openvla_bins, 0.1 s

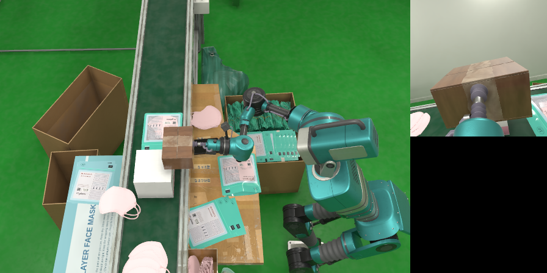R -45 25 1625, -99 -7 -10, 0 -82 57, 0. Camera 2363, -2 -57 -82

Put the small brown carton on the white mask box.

111 134 126 128 128 128 0
